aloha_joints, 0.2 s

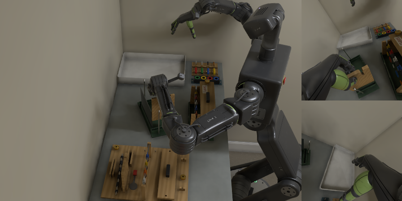R joints 88 58 -58 117 -109 96 -129, 470 -247 329, 0 0 -100, 100 1 0, 96, tips 15 -12 123, 21 106 124, 4 106 125, -13 107 122, -28 104 102. L joints 86 62 -80 116 99 -58 7, 422 151 223, -16 -13 -98, -65 76 0, 5, tips 15 -37 124, 24 -57 125, 6 -57 125, -10 -42 56, -22 -42 51. Torso joints 448. Base. Camera -61 1376 1390, 30 -68 -67, -92 -40 -1
[1.505, 1.081, -1.405, 2.029, 1.722, -1.020, 0.123, 0.05, 0.015, -0.037, 0.124, 0.024, -0.057, 0.125, 0.006, -0.057, 0.125, -0.010, -0.042, 0.056, -0.022, -0.042, 0.051, 1.530, 1.020, -1.019, 2.037, -1.896, 1.669, -2.245, 1.00, 0.015, -0.012, 0.123, 0.021, 0.106, 0.124, 0.004, 0.106, 0.125, -0.013, 0.107, 0.122, -0.028, 0.104, 0.102, 0.448, 0.000, 0.000, 0.000]

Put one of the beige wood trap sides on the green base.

[1.464, 1.090, -1.488, 2.032, 1.663, -0.919, 0.103, 0.00, 0.017, -0.056, 0.117, 0.022, -0.048, 0.122, 0.006, -0.049, 0.120, -0.010, -0.042, 0.056, -0.021, -0.041, 0.051, 1.534, 1.018, -1.018, 2.034, -1.893, 1.671, -2.247, 1.00, 0.015, -0.012, 0.123, 0.021, 0.106, 0.124, 0.004, 0.106, 0.125, -0.013, 0.107, 0.122, -0.028, 0.104, 0.102, 0.447, 0.000, 0.000, 0.000]
